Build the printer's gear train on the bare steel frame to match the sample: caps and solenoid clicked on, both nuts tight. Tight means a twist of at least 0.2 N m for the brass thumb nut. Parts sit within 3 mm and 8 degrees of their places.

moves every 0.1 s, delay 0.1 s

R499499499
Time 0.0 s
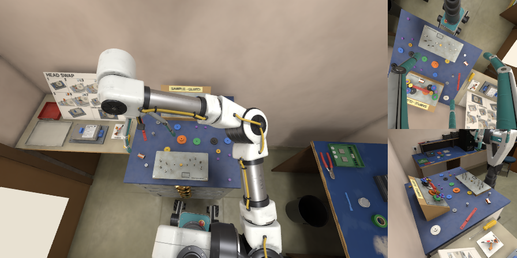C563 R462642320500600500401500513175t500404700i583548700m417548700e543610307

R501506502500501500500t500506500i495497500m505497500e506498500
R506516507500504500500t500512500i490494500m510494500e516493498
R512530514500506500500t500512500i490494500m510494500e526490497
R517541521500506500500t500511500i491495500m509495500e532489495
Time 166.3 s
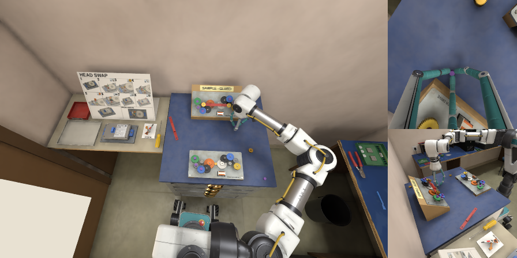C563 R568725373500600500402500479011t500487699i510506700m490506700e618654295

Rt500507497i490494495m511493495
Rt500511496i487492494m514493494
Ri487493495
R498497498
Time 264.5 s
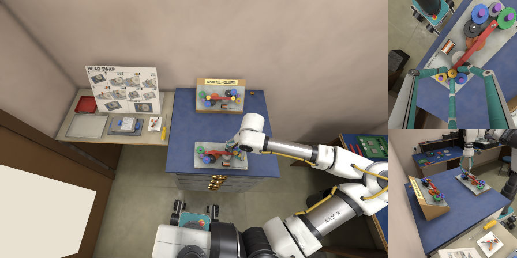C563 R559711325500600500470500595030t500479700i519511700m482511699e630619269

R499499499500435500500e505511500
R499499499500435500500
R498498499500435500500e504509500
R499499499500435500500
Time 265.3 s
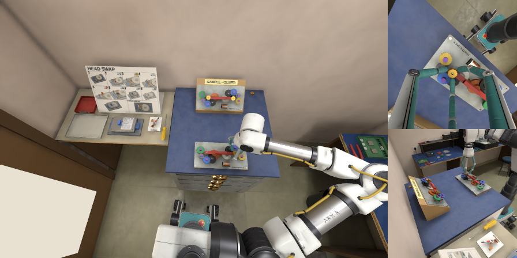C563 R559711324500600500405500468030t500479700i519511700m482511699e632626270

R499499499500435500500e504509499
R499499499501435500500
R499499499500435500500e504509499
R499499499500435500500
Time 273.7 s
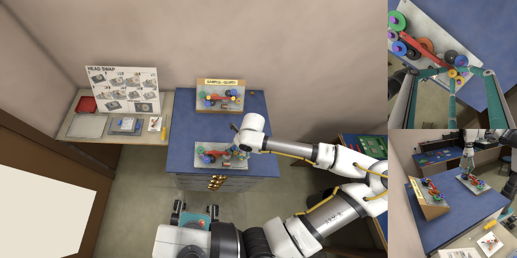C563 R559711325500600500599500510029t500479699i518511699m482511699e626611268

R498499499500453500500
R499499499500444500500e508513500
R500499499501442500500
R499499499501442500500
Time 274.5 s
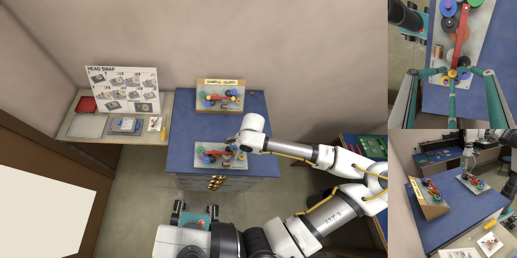C563 R559711324500600500520500598030t500478699i519511699m482511699e629618269

R499499499500442500500
R499499499500442500500
R499499499500452500500e504509500
R499499499500471500500
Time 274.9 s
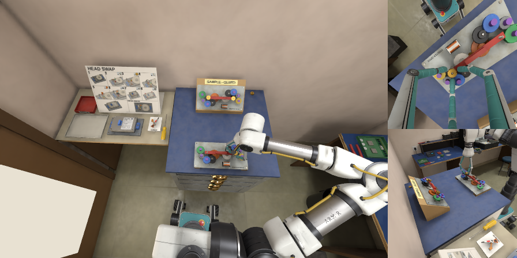C563 R559711324500600500451500587030t500478699i519511699m482511699e630621270

hold
hold
hold
hold
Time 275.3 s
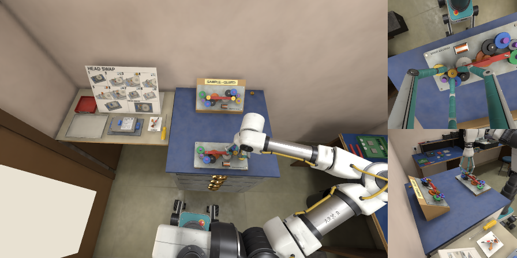C563 R559711324500600500437500578030t500478699i519511699m482511699e630621270

hold
hold
R499500499
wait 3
Rt500502500i498499500m501499500
Rt500504500i496498500m503498500
hold
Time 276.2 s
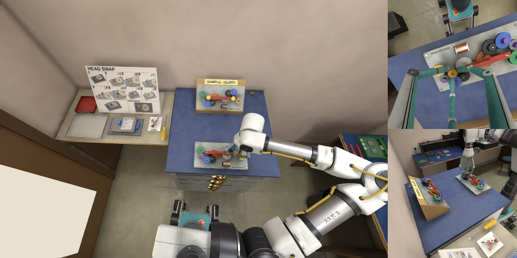C563 R559711324500600500437500578027t500480699i517510699m483510699e630621270

Rt500504500i496498500m503498500
Rt500504500i501500500m504498500
Rt500503499i494497498m505497498
Rt500514495i480488492m519489492
Rt500520492i472484488m526485488
Rm525486489
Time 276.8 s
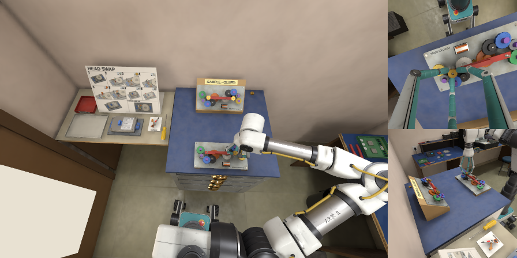C563 R559711324500600499437500578019t500484698i514508699m485508699e630621270

Rt500518493
Ri475484488m525487489
hold
hold
hold
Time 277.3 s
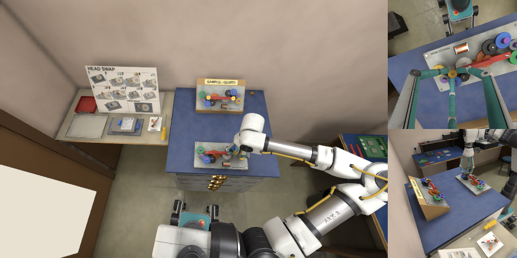C563 R559711324500600500437500578019t500485698i514509699m486508698e630621270

R498499500500507499500
R498499499500515499500
R499498499500521500500
R499498499501521500500
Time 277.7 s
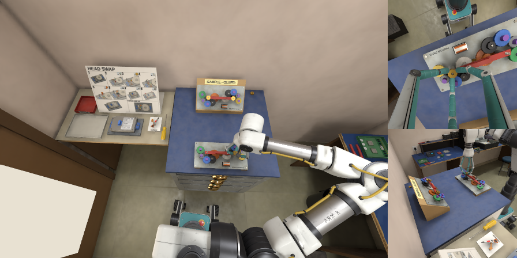C563 R559711324500600499446501584019t500484698i515507699m487509698e630621270

R499498499501515500500i473487489m523485490
hold
Ri472489488m522483490
hold
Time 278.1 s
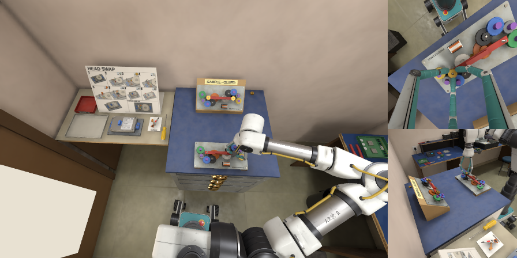C563 R559711324500600500461500592019t500485698i515506699m487510698e630621269

hold
hold
R498499499500508500500e499496498
R499499499500516500500
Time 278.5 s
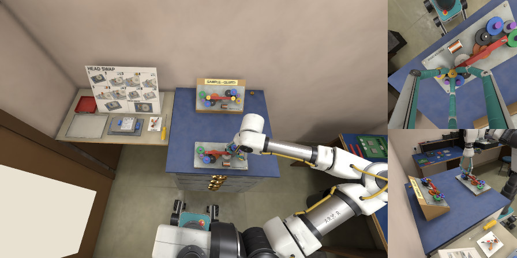C563 R559711324500600500461500592019t500485698i514507699m487509698e630621269

R499498500500521500500
R499498499500521500500
R499498499500515500500
hold
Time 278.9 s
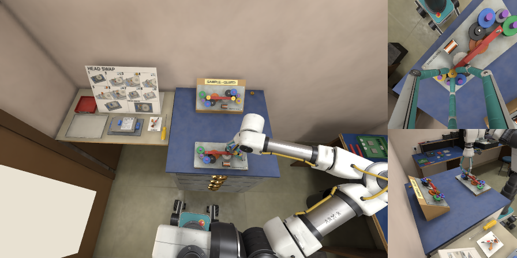C563 R559711324500600500483500599019t500484698i514507699m487509698e630619269

hold
Rt500519493i470488487m524483488
Rt500522492i467486485m528481486
Rt500525490i463484482m531479483
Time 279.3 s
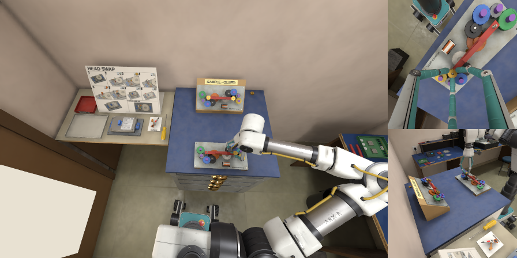C563 R559711324500600500487500599019t500485698i514508699m486508698e630619269

Rt500526490i462482481m533478482
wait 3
R499498500500508500500
R499498500500516500500
R499498499500522500500t500522492i466485484m529480485
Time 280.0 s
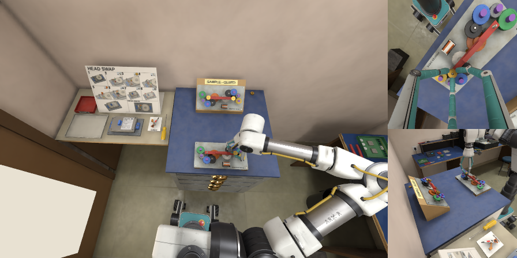C563 R559711324500600500492500600018t500485698i514508699m486508698e630619269

R499498499500522499500t500518493i471488487m524483488
R499498499500515499500t500521492i467486485m528481486
Rt500517494i472489488m523484489
R499498499500502500500t500519494i471488487m525483488
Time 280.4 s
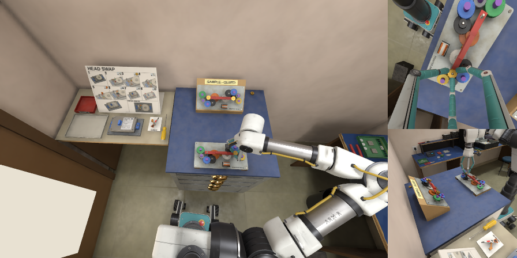C563 R559711324500600500514500599018t500485698i514508699m486508698e629618269

Rt500521492i467485485m528481486
Rt500524490i464483482m532479483
R499498499500501500500t500526490i462483481m533478482
R499498499500506500500e500498498
R499498499500511500500
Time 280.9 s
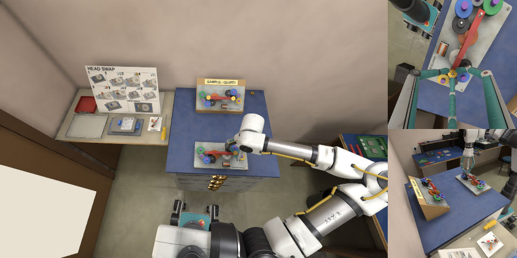C563 R559711324500600500516500599018t500485698i514508699m486508698e629618269

R499498500500514500500
R499498500500514500500
R499498499500510500500
hold
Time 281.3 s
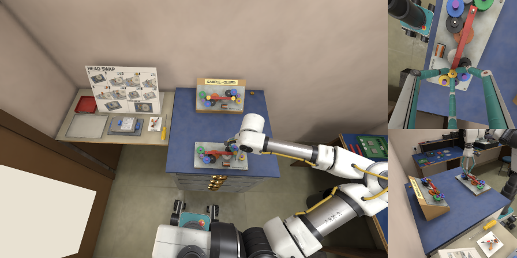C563 R559711324500600500531500595018t500485698i514508699m487508698e629617269

hold
hold
R499498499500506499500
R499498499500511499500
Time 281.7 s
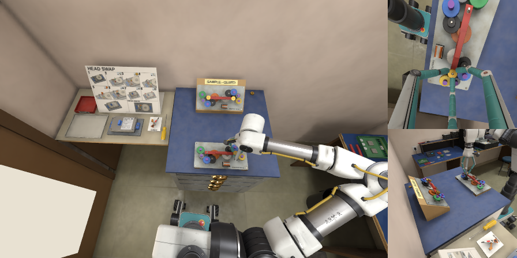C563 R559711324500600500535500594018t500485698i514508699m487508698e629617269

R499498500500515500500
R499498499500515500500
R499498499500511500500
hold
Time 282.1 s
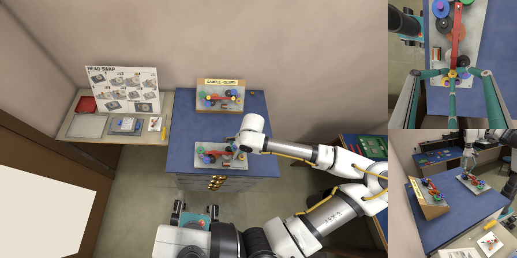C563 R559711324500600500550500587018t500485698i514507699m487509698e629617269

Rt500525490i461484480m532476482
hold
hold
R499498499500506500500e500498498
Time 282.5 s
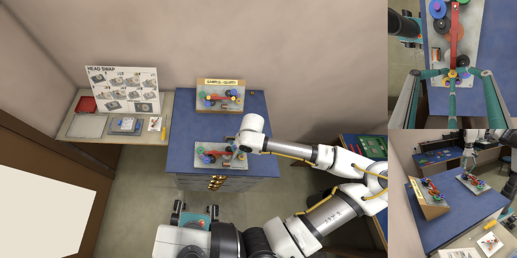C563 R559711324500600500551500586018t500485698i514508699m487508698e629617269

R499498499500511500500
R499497499500515500500
R499498499500515500500
hold
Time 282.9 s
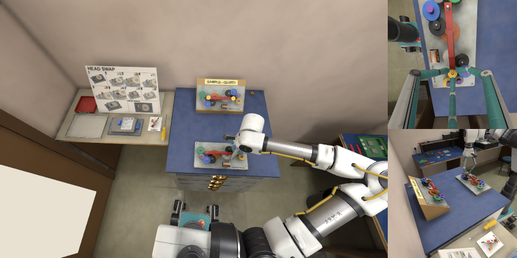C563 R559711324500600500563500577018t500485698i514507699m487508698e628615268

R499498499500505500500
hold
hold
R499497499500506500500i460484480m533475481
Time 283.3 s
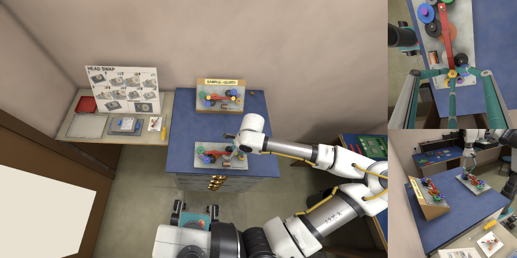C563 R559711324500600500566500575018t500485698i514507699m487509698e628615269

R499498499500511500500
R499498499500515500500
R499498499500515499500t501526490i459484480
R499498499500511499500t501526490
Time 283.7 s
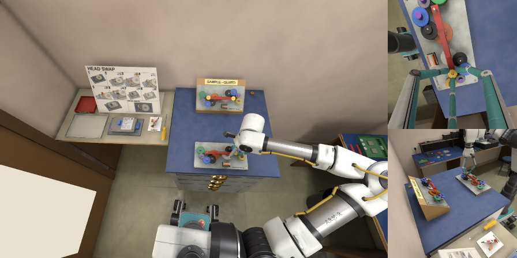C563 R559711324500600500576500564018t500485698i514507699m487508698e628615268

Rt501526490m533474481
Rt501526490
hold
hold
R499498499500506500500e501498497
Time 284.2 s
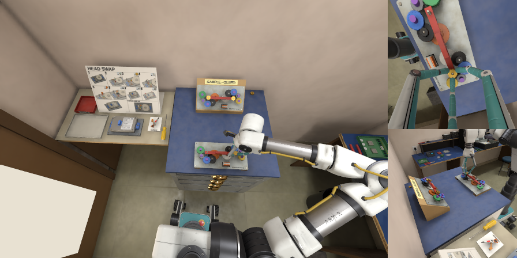C563 R559711324500600500579500561018t500485698i514507699m487508698e628615269

R499498499500511500500
R499497499500515500500t501526490i458485480
R499498499500515500500
R499498499500511500500
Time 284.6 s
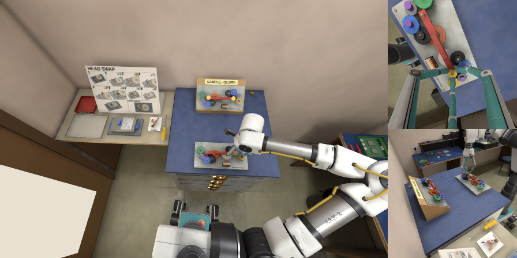C563 R559711324500600500587500549018t500485698i514507699m487509698e627613268

hold
Rt501526490i458486479m532473481
hold
hold
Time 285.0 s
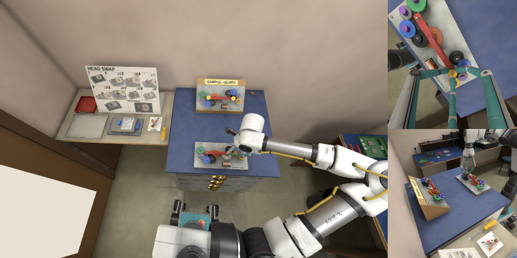C563 R559711324500600500589500545018t500485698i514507699m487509698e627613268

R499498499500506500500
R499498499500512500500t501526490i457487479m531472480
R499497499500516500500
R499497499500515500500e499496498
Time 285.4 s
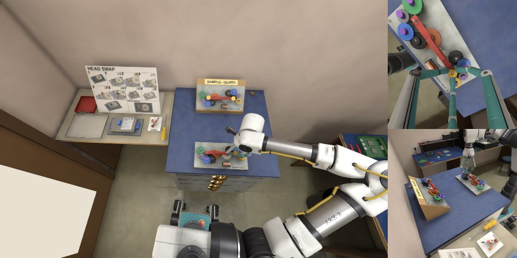C563 R559711324500600500594500535018t500485698i514507699m487509698e627613268

R499498499500511500500
hold
hold
Rt501526490i456488479m531470481
